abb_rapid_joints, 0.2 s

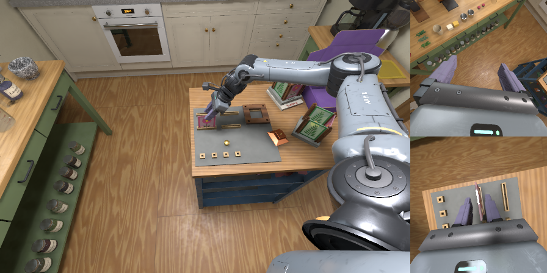R joints 54 79 -74 87 -45 11 -122, 499 -487 128, 38 32 -87, 64 -77 0, 30. L joints 28 115 -2 134 -61 9 -47, 429 399 488, 64 -4 -77, -8 -100 -2, 94. Torso joints 706. Base. Head -54 59. Camera 200 -55 804, 30 -42 -86, -81 -59 0
T_ROB_R: MoveAbsJ [53.9,78.9,-74.1,87.3,-45.4,10.8,-122.0], vmax, fine, tool0;
T_ROB_R: g_MoveTo 30.5;
T_ROB_L: MoveAbsJ [27.9,114.5,-2.2,133.5,-61.2,8.7,-46.6], vmax, fine, tool0;
T_ROB_L: g_MoveTo 94.0;
Set_torso [706.0];
Set_base [0.0,0.0,0.0];
Set_head [-53.9,58.9];

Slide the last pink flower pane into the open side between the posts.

T_ROB_R: MoveAbsJ [55.3,76.1,-77.8,84.6,-43.0,10.5,-122.1], vmax, fine, tool0;
T_ROB_L: MoveAbsJ [27.9,114.4,-2.4,133.6,-61.1,8.6,-46.6], vmax, fine, tool0;
Set_torso [707.0];
